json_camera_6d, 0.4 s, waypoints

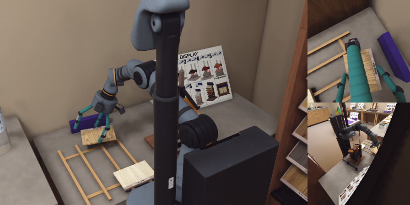R -288 134 1599, -44 81 37, -65 -58 49, 126. Base. Camera 1037, 0 -85 -53
{"arm": {"position": [-0.288, 0.134, 1.599], "rotation": [-0.614, 0.029, -0.789, -0.654, -0.579, 0.487], "gripper": 0.126}, "base": [0.000, 0.000, 0.000]}

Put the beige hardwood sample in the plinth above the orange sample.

{"arm": {"position": [-0.230, 0.099, 1.538], "rotation": [-0.825, -0.175, -0.538, -0.310, -0.656, 0.688], "gripper": 0.122}, "base": [0.000, 0.000, 0.000]}
